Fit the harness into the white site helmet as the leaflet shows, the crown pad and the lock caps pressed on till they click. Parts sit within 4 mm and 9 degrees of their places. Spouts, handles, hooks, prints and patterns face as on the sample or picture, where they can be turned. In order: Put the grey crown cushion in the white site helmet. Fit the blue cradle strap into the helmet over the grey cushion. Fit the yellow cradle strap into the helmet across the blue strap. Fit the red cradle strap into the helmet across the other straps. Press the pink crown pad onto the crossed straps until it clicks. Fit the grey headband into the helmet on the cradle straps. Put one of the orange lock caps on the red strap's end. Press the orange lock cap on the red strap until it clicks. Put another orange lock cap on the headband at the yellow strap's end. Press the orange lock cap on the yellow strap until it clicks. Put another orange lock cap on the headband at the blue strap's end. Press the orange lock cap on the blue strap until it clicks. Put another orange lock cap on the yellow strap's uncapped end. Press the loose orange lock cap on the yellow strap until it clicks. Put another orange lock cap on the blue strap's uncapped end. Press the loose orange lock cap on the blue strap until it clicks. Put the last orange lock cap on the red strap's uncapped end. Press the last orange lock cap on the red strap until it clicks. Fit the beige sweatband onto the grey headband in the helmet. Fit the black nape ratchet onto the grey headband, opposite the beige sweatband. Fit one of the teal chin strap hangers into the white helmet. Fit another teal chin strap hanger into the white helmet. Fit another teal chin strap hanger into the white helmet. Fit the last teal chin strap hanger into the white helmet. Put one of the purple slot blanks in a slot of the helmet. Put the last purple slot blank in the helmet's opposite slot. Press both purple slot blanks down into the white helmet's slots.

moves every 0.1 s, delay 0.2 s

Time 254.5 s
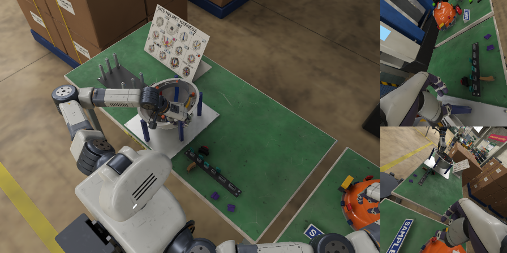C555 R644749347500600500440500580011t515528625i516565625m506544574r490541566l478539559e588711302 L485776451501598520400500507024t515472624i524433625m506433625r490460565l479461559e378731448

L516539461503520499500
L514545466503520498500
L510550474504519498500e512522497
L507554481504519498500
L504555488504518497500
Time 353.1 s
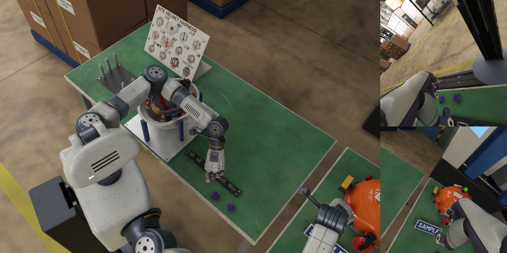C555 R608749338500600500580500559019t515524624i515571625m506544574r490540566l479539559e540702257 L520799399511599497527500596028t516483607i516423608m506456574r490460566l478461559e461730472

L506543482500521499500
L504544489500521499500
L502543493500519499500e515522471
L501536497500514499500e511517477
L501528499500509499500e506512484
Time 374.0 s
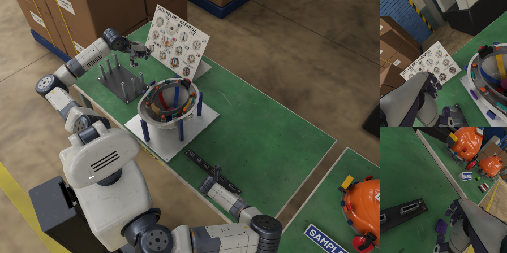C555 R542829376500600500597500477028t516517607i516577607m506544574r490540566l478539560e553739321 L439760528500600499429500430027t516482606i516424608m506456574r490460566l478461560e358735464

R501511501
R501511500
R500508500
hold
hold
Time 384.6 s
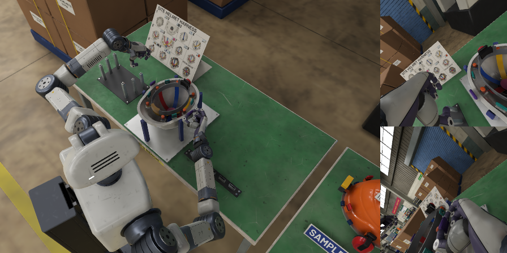C555 R496785473432500573573500568017t519524607i517568608m506545563r490543556l478542551e514783340 L439760528500600500429500430027t516482606i516424608m506456574r490460566l478461560e358735464

hold
Rt499507498i502492497 L503499502
Rt500502500i501498500 L513496508
Rt500498500i500501500 L525491515
Rt500496500i499503500 L538485522
R499497501t499494500i499506499m500500501r500500501l500500501 L546482527
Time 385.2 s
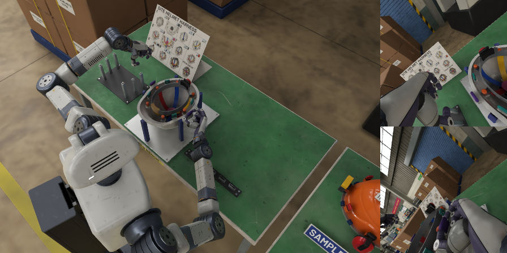C555 R496785473432500573573501568018t519524607i518569608m506545563r490543556l478542551e514783340 L442759530500600499429500430027t516482606i516424608m506456574r490460566l478461560e359733466

R499488501t498494500i499507500m500499505r500499502l501499504 L548481528
R501477498498500498500t498498500i499504500m500498507r500498506l500499503 L545483526501500500500
R506470490494500495500m500499507r500499504l501498505 L536486520
R512469480491500491500m500500506l500500503 L525491513
R519472469487500489500r500498503l500500503 L512495507
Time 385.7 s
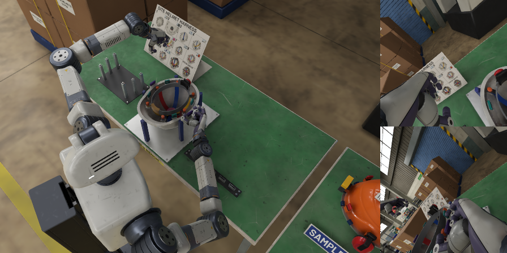C555 R495781473432501573573501568028t517517607i516576608m506544568r490542559l478541554e517781340 L461752541500600499429499430027t516482606i516424608m506456574r490460566l478461560e376713479

R523476461485500487500r500498503l500500502
R526479456484500486500m500500501r500499503 L499500500
R526482455484499486500r500500502l501500501
R526483455484499486500l501500501
R527484455484499485500r500501501
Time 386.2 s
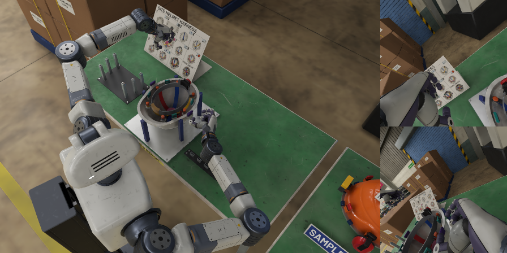C555 R506769456436531570574501567027t517518607i516576608m506543574r490539564l478540558e546752331 L467749545500600500429500430027t516482606i516424608m506456574r490460566l478461560e383706481

R527485455484499485500r500501501l500499501
R526486456483499486500e506417475
R525486457484499486500e497417479
R526487457484499486500
R526487456484499486500
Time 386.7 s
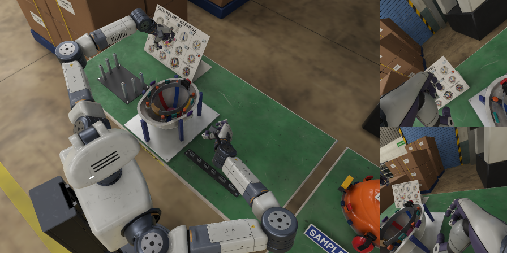C555 R519763434447562558574501567027t517518607i516576608m506543574r490540566l478539560e557714318 L467749545500600500429500430027t516482606i516424608m506456574r490460566l478461560e382707481

R525487456484499486500
R526486456484500486500e475438482
R526487457484500486500e477453479
R526487457483499485500e482470474
R525489458483499485500e490488469
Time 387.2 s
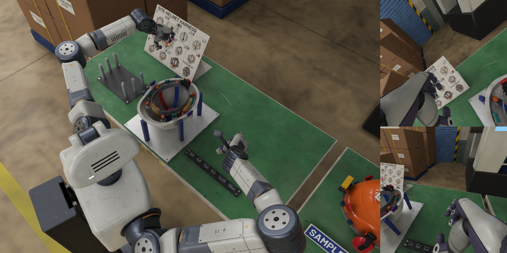C555 R532758414462583541574500567027t517518607i516576608m506543574r490540566l478539560e550680307 L467749545500600500429500430027t516482606i516424608m506456574r490460566l478461560e382707481

R525488457483499486500e495500466
R524488458484499486500e499510465
R524489458484499486500e500516466
R523490462485499487500e499514472
R518493470488500490500e500512479
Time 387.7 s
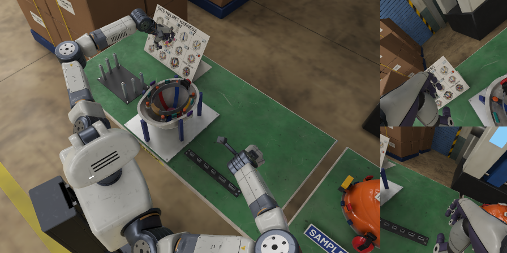C555 R545753392484597517574500567027t517518607i516576608m506543574r490540566l478539560e545674291 L467749545500600500429500430027t516482606i516424608m506456574r490460566l478461560e382707481

R513495480492500493500e501510487
R506498490
hold
hold
hold
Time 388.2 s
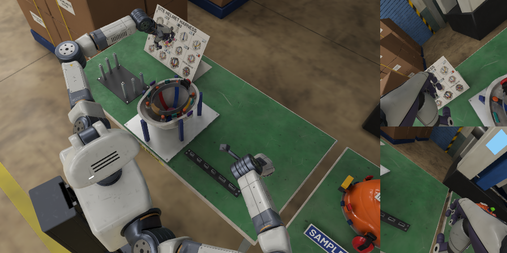C555 R554750378500600500574500567027t517518607i516576608m506543574r490540566l478539560e545680281 L467749545500600500429500430027t516482606i516424608m506456574r490460566l478461560e382707481

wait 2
B500502507
B499505522
B497509540
B497513555
B497516563
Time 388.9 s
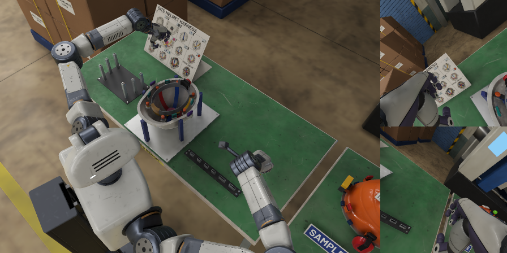C555 R553750382499600500572500569027t517518607i516576608m506543574r490540566l478539560e546680284 L463749546500600500430500428027t516482606i516424608m506456574r490460566l478461560e379707481

B497516562
B498513554
B500509538
B500504519
hold
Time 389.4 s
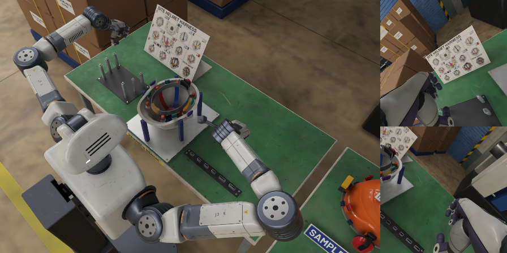C555 R535749414500600500555500583027t517518607i516576608m506543574r490540566l478539560e551680315 L411750555501600500448500415027t516482606i516424608m506456574r490460566l478461560e347707473

hold
R501500499
hold
hold
hold
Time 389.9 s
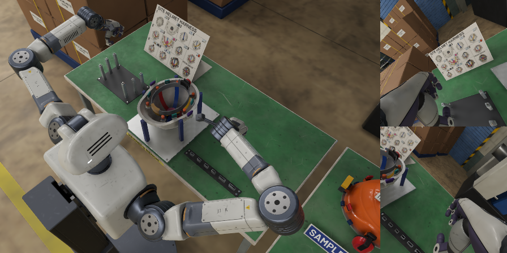C555 R535750416500600500554500584027t517518607i516576608m506543574r490540566l478539560e551680320 L408749554500600500449500414027t516482606i516424608m506456574r490460566l478461560e342707471

hold
L499499500
L497498500
L495498501500499500500
L493498501
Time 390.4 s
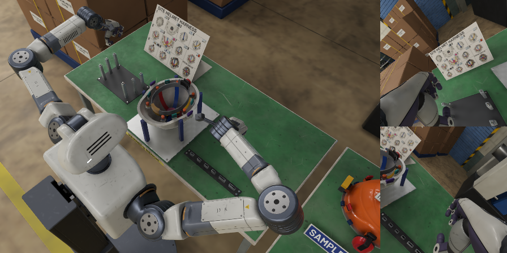C555 R534750416500600500554500584027t517518607i516576608m506543574r490540566l478539560e551680320 L407749555500600500449500414027t516482606i516424608m506456574r490460566l478461560e342707471

L492498501501498500500e496499497
L490498501501498500500e495498496
L490497501501498500500e495498496
L488498501500498500500e496499497
L487498502500498500500e495500496
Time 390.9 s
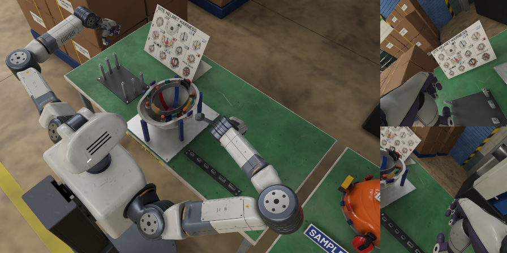C555 R534750416500600500554500584027t517518607i516576608m506543574r490540566l478539560e551680320 L403748555500600501451501413027t516482606i516424608m506456574r490460566l478461560e340707470

L486499502500497500500e494502495
L486499501500497500500e495504497
L487499500500497500500e495504497
L487500500500498500500e494502495
L487501500499498500500e495503496
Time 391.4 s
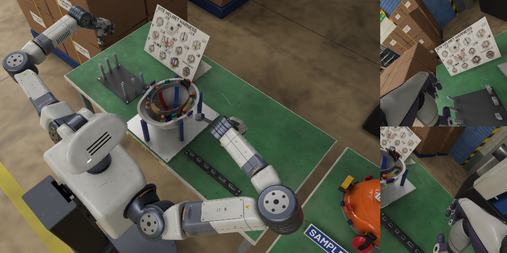C555 R534749416500600500554500584027t517518607i516576608m506543574r490540566l478539560e551680320 L397748556500600501455501411027t516482606i516424608m506456574r490460566l478461560e338707468

L488502500499498500500e495506496
L489503499499497499500e495505496
L491504499499498499500e495507496
L492504499499498499500e496506497
L494504499499499499500e498508500
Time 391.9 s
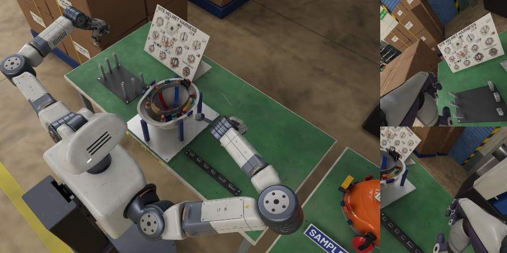C555 R534750416500600500554500584027t517518607i516576608m506543574r490540566l478539560e551680320 L392749555501600500459500409027t516482606i516424608m506456574r490460566l478461560e335710466

L496506499499499499500e498507500
L499505499498499499500e499508499
L501506498498500499500e500506502
L504505498e501508501
L505504498499501499500e501509502
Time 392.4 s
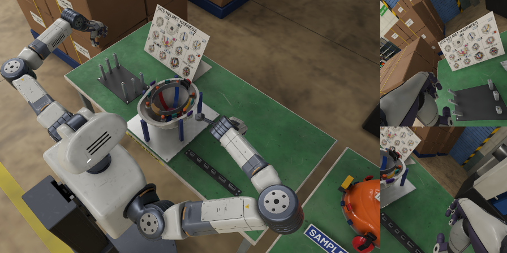C555 R534749416500600500554500584027t517518607i516576608m506543574r490540566l478539560e551680320 L390751555503600498460499408027t516482606i516424608m506456574r490460566l478461560e334713465

Re499500500 L507503499499501499500e503508503
L509503499499501499500e503507503
L511501500500502499500e504505504
L513500499e505505505
Re499499501 L512500499499502500500e506502505
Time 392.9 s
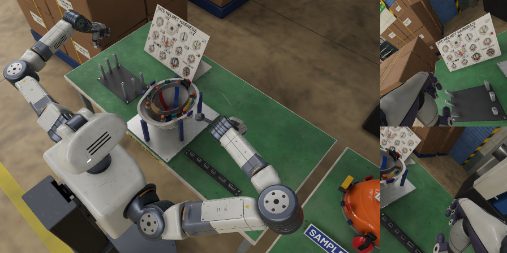C555 R534749416500600500554500584027t517518607i516576608m506543574r490540566l478539560e551680320 L393753554505600496459498409027t516482606i516424608m506456574r490460566l478461560e335717466

L512498499500503500500e506501505
L513496500500503500500e506501506
Re499499500 L513495500500503501500e507500506
L512495500501502501500e507500505
L511493501501502501500e505498505
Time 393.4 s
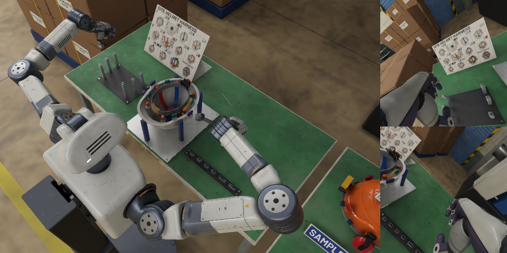C555 R534749416500600500554500584027t517518607i516576608m506543574r490540566l478539560e551679320 L398752554505600496455498411027t516482606i516424608m506456574r490460566l478461560e338718468

Re501503500 L511494500501502501500e505497504
L510493500501502501500e505497504
L509493500501502501500e505498504
L508493500501502501500e504497504
Re500500500 L506494501501502501500e503496502
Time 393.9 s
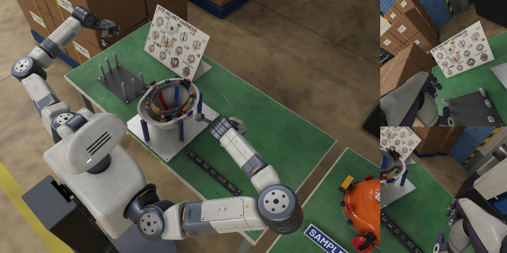C555 R534750416500600500554500584027t517518607i516576608m506543574r490540566l478539560e551680320 L404749554502600497452499412027t516482606i516424608m506456574r490460566l478461560e341717471

L505494501e503497502
L505493501501501501500e503497502
L505495500501501501500e502497501
Re500499501 L504496500e501497501
L502497500501500501500e501499500
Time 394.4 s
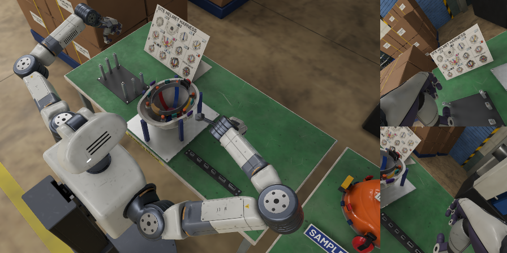C555 R534749416500600500554500584027t517518607i516576608m506543574r490540566l478539560e551680320 L407746554501600499450499414027t516482606i516424608m506456574r490460566l478461560e343716472

L501497500e501500500
Le501500500
hold
hold
hold
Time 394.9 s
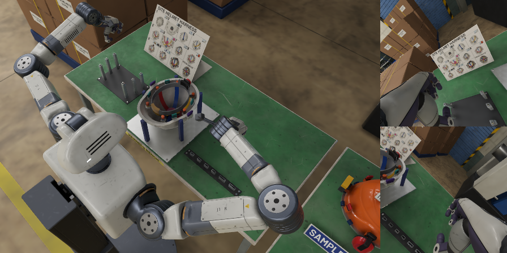C555 R534750416500600500554500584027t517518607i516576608m506543574r490540566l478539560e551680320 L408744554500600500449500414027t516482606i516424608m506456574r490460566l478461560e343715473

Rt500498504i500504506m500500505
Rt501490513i502514515m499504523
Rt501480516i505523516m499527544
Rt498475511i505521509m500551544
Rt500480504i506514502m501558526
Rt499489500m501533507
Rt499496500i502503500m501517500
